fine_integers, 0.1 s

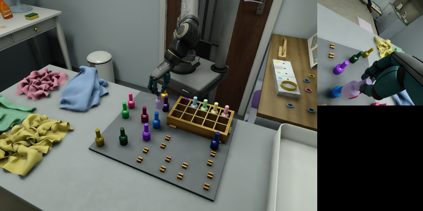R 444 170 964, 1 0 -100, 91 -41 1, 7, tips 12 30 104, 20 48 106, 5 50 105. Base. Camera 948 589 1439, -59 -50 -64, -65 76 1
44419,16999,96417,26370,17026,157,711,1207,2960,10404,1996,4836,10559,464,5026,10509,0,0,0

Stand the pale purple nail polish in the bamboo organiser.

37540,17948,95688,26401,17018,-1,0,1266,4238,9926,1840,4104,10297,459,4436,10271,0,-5,-5
